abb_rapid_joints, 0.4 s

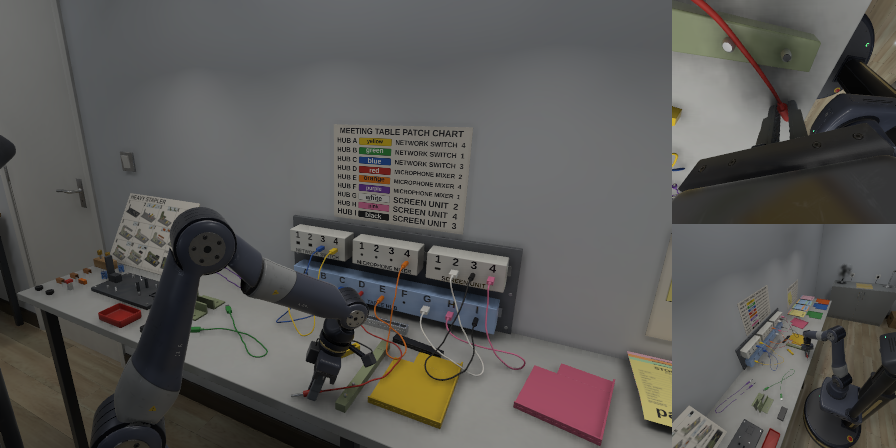R joints 37 30 90 9 78 -157, 369 -191 18, -16 31 -94, -90 -44 0, 12. Torso joints 337. Base. Camera -266 -575 640, 85 43 -29, 45 -89 -1
MoveAbsJ [37.2,30.0,90.2,9.2,78.4,-156.9], vmax, fine, tool0;
g_MoveTo 12.5;
Set_torso [336.9];
Set_base [0.0,0.0,0.0];

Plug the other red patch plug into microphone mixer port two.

MoveAbsJ [37.4,26.0,84.4,10.7,87.7,-151.4], vmax, fine, tool0;
g_MoveTo 0.5;
Set_base [-0.1,0.0,0.0];
